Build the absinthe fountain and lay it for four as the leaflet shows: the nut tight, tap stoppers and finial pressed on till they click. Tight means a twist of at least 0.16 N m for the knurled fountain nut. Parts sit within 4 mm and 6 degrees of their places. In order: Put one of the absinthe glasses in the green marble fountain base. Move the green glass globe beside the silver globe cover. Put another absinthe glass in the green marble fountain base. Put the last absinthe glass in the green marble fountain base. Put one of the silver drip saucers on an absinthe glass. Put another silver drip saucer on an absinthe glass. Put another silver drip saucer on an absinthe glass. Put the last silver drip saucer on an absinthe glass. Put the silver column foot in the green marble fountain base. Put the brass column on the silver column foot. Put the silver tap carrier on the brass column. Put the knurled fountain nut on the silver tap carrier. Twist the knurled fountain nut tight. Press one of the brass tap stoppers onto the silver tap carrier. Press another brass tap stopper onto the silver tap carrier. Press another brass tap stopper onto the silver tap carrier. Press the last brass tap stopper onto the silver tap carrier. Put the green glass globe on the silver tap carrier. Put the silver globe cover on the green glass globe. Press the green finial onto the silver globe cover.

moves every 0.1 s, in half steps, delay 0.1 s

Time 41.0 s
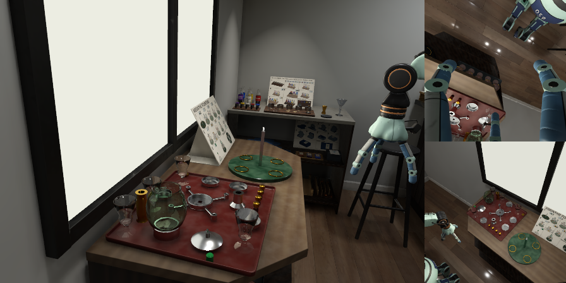C518 R620581447500600500473500404142t500418647i571541647m429541647e687485403

hold
R500492500
R497476500e500480500
R497460500e499460501
R494456503501500501500e499448501
R496468502500500500500e496452504
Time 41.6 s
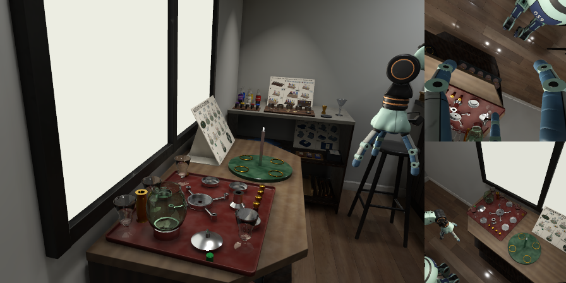C518 R620575447499600500473500404142t500418647i571541647m429541647e687481403

R503480500e496466504
R507498498499500499500
hold
hold
hold
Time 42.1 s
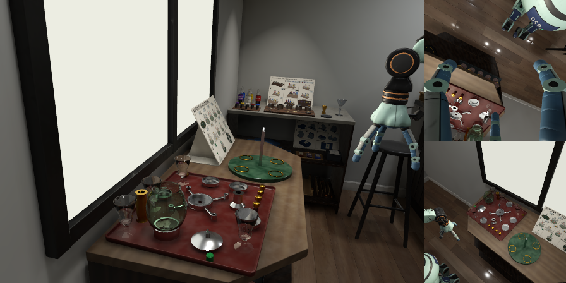C518 R620572447500600499473499404142t500418647i571541647m429541647e686474404

hold
B502500500
B510498500
B523494500
B536491500
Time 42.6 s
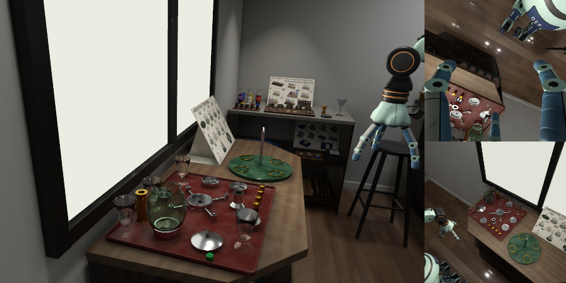C518 R619571448499600500473500404142t500418647i571541647m429541647e685474404

B547489500
B555487500
B559486501
B559486501
B557486500
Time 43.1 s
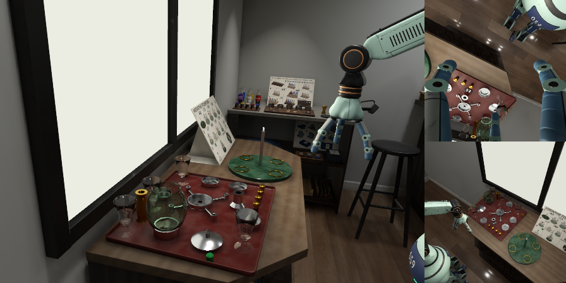C518 R592571462500600499473499404142t500418647i571541647m429541647e662474417

B553487500
B544490500
B533492500
B520495500
hold
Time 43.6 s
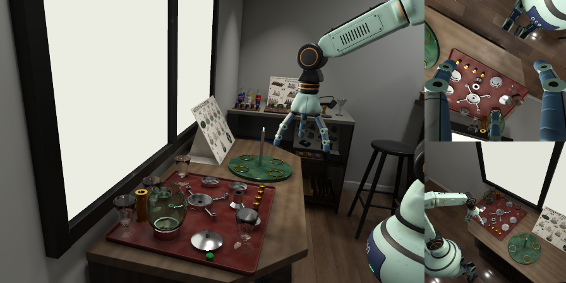C518 R570572475500600499473499404142t500418647i571541647m429541647e639474431

hold
hold
hold
hold
hold
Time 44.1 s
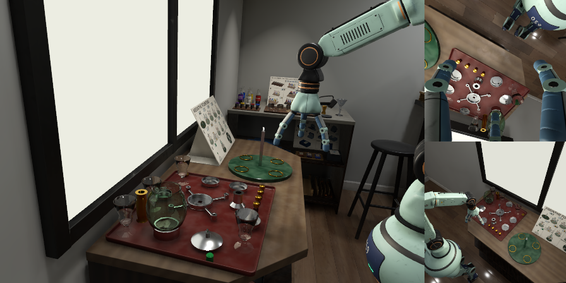C518 R571571475500600499473499404142t500418647i571541647m429541647e637474431

hold
hold
hold
R497500497t500501500i499500500m501500500
R481504482500504500500t500505500i496498500m504498500
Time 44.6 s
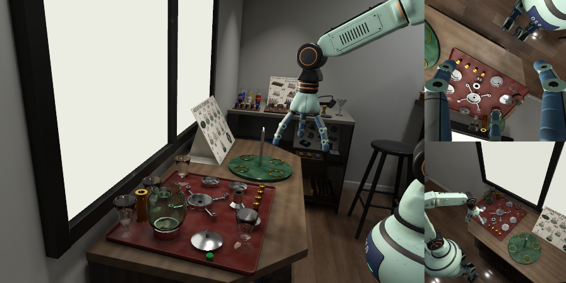C518 R570571475500600499473499404142t500418647i571541647m429541647e637474431

R464508466500510500500
R453512456500516500500t500504500i496498500m504498500
R452516455500520500500t500506500i497498500m503498500
R455520458500522500500t500503500i497498500m503498500
R456522459499524501500t500508500i492495500m508495500
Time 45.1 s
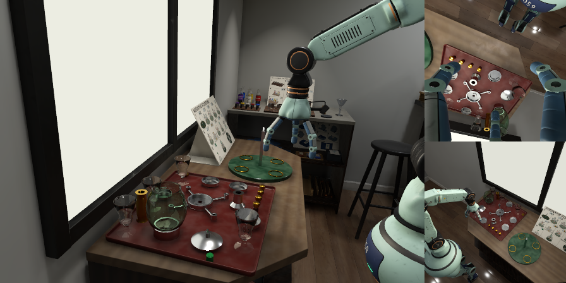C518 R560575465500600500461500408133t500426647i565538647m435538647e633475433

R455526458499526501500t500503501i496498501m504498501
R455528458499528501500t500511502i484491502m516491502
R456530459499528501500t500505499i497498499m503498499
R458532460499528501500t500507499i493496499m507496499
R458534460500528500500t500505498i501500498m499500498
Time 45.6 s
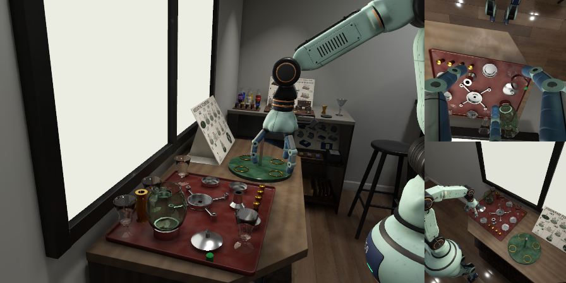C518 R549581455500600500441500419108t500436648i553531648m447531648e623477435

R461534460500526500500t500507499i494496499m506496499
R461536463500526503500t500507500i497498500m503498500
R462540464500526503500t500508500i492495500m508495500
R464542466499526501500t500507500i496498500m504498500
R465544467499524501500t500507500i496498500m504498500
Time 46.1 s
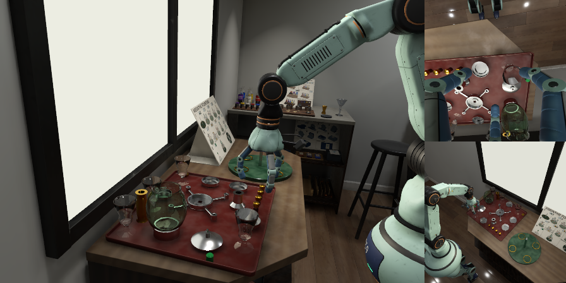C518 R537592443500600500421500439092t500447647i547527647m453527647e610481434

R468548470500524500500t500505500i496498500m504498500
R472550474500520500500t500504500i496498500m504498500
R477550478499516501500t500503500i496498500m504498500
R485546483499510501500i496498500m504498500
R493532490t500509499i489494498m511494498
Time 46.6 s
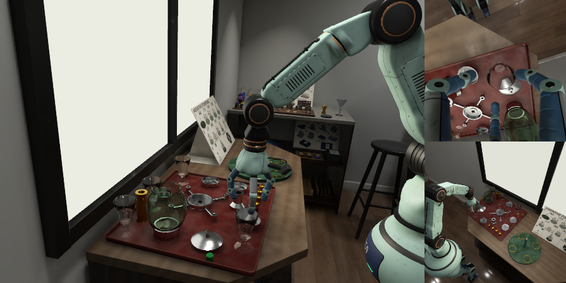C518 R529606436500600500411500455079t500454646i542524647m458524647e597487433

R497514497t500501500i498499500m502499500
R500504500
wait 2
R500500500
R500502500
R498516493
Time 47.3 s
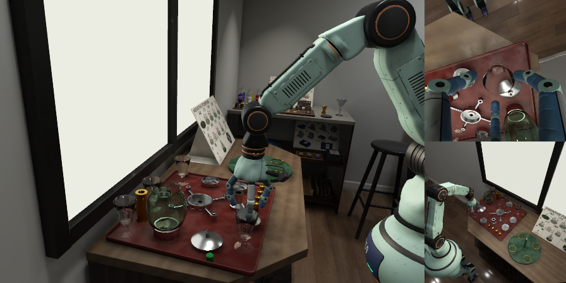C518 R529609435500600500410500456074t500455646i539523647m461523647e594489433

R497530489500502500500t500505500i496497500m504497500
R497536492
R498536496t500505500i496497500m504497500
R500522500i496498499m504498499
Rt500507499i491495498m509495498
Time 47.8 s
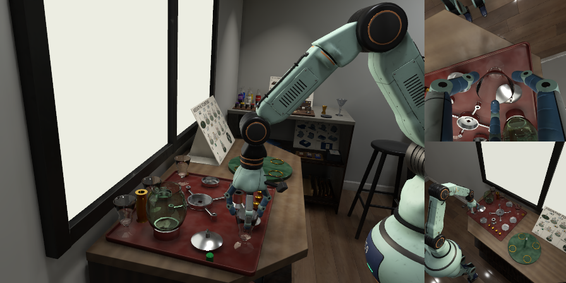C518 R528616433500600500410500457066t500460646i536520647m464520647e590492432

Rt500501500i499500500m501500500
Rt500504501i497498501m503498501
Rt500504501i501501501m498501501
Rt500505500
Rt500506500m499501500
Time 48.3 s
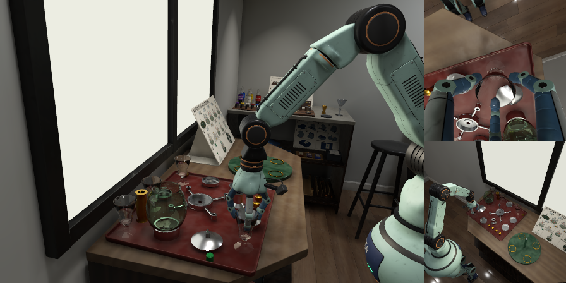C518 R528617433500600500410500457056t500464647i532518647m468518647e589493432

Rt500504499i495497499m505497499
Rt500508498i488493497m512493497
Rt500511495i483490494m518490494
Rt500512495i483491494
hold
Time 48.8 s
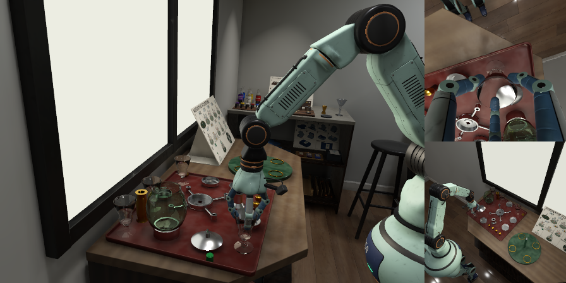C518 R528617433500600500410500457049t500470646i530516646m470517646e589493432

hold
R506472511
R515448525500504500500
R530442550499508499500
R541450574499512499500
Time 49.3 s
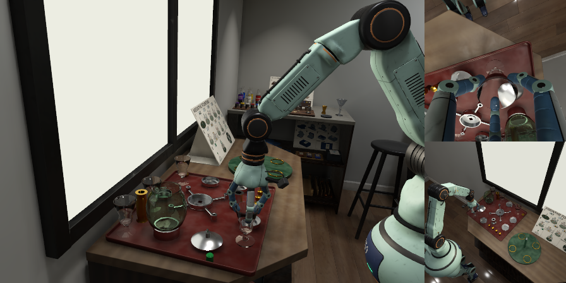C518 R530611436500600500409500458049t500471646i529517646m470517646e594490433

R548464589500514500500
R551476595501516499500
R551486597501516499500
R551490600501518499500
R550494599501518499500
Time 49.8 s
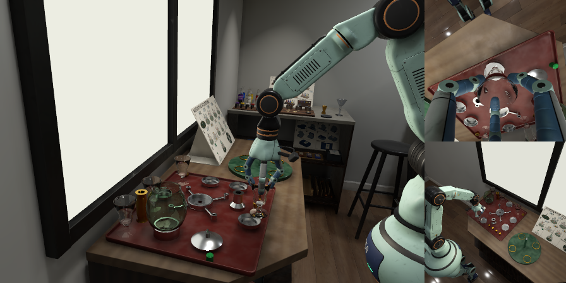C518 R542602460500600499405499470049t500471646i529517646m470517646e606484441

R549496600501520499500
R546498603501520499500
R544498605501520499500
R542498605501520499500
R540498606501520499500
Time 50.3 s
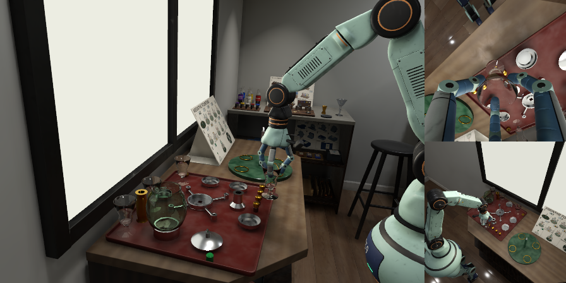C518 R555601487500600499401500488049t500471646i529517646m470517646e610483450

R537498606503520500500
R535498606503520500500t500510497i484490494m516491494
R533498605501520499500
R530498608501518499500
R528502608501518499500
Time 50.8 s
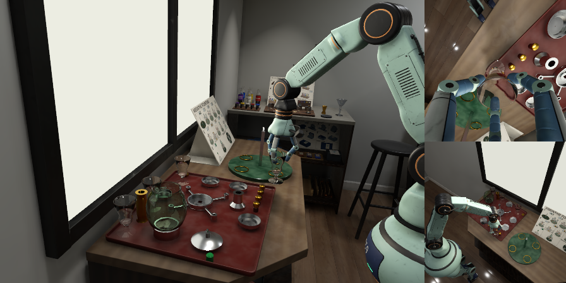C518 R565601516500600499400500507049t500471646i530516646m470516646e611487463

R526504607501518499500
R526510607503518500500
R523514604503516500500
R521522594503514500500
R517530582503510500500
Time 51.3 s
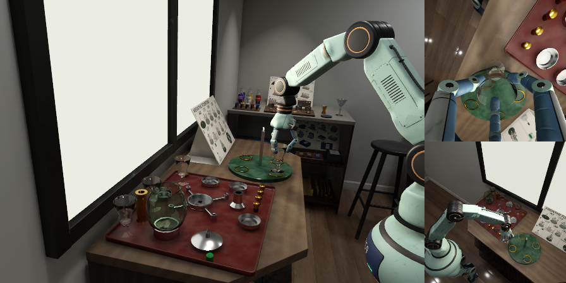C518 R572602545500600499403500523049t500471646i530516646m470516646e610498480

R513534562501508499500
R508534541
R503524520
R500512506
hold
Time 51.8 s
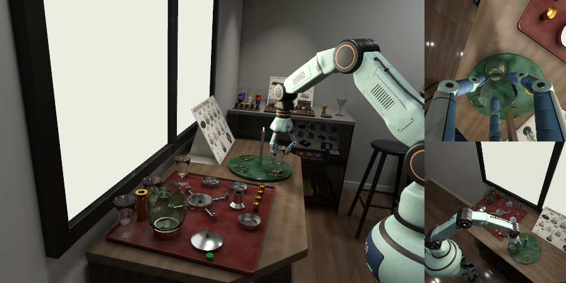C518 R575611560501600499404501529049t500471646i530516646m470516646e609508491

R499500499501500501500
hold
hold
hold
R501504501502500504500
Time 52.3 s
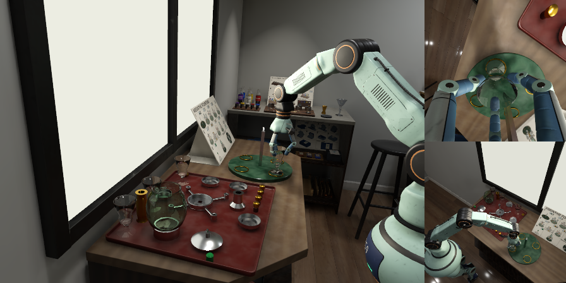C518 R575611560500600500404500529049t500471646i530516646m470516646e609508491

R503508503502500507500
R503510500
R500510500
R500510500
R500508500i484492494m515490495
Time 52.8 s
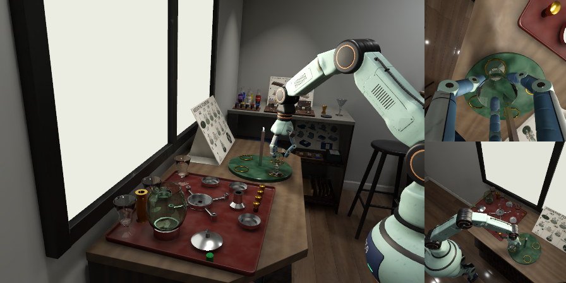C518 R575613560497600500404497529049t500471646i530516646m470516646e610508492

R500504500
R500502500
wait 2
R500502500t500505499i492496498m508495498
Rt500499500i500500501m501500500
Rt500498500i502501500m498501500
Rt500496500i503502500m497502500
Rt500488500i509506500m491506500
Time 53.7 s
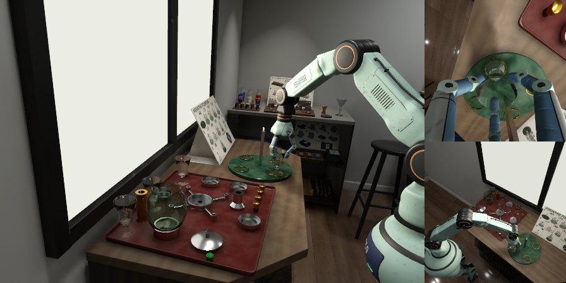C518 R575614560497600500404497529052t500469646i531516647m469516646e610509492

Rt500488500i509506500m492506500
Ri505504500m496504500
hold
hold
hold
R499470499
